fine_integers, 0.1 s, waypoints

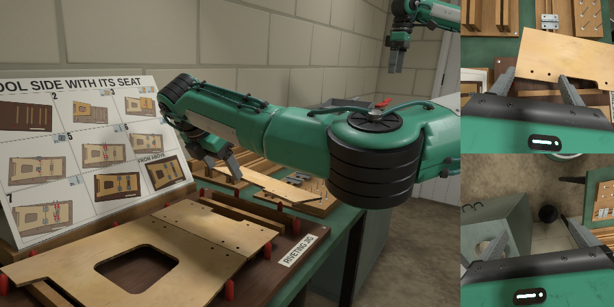R 458 -343 320, 0 0 -100, 0 100 0, 110. L 653 387 93, -8 -57 -81, -98 17 -2, 79. Base. Camera 218 972 338, 56 -78 -27, -81 -59 4
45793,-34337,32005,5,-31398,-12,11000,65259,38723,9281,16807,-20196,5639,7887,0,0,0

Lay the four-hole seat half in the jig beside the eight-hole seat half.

45804,-34350,31991,4,-31404,-6,11000,64451,42494,7382,17222,-18506,6753,6891,2,2,2
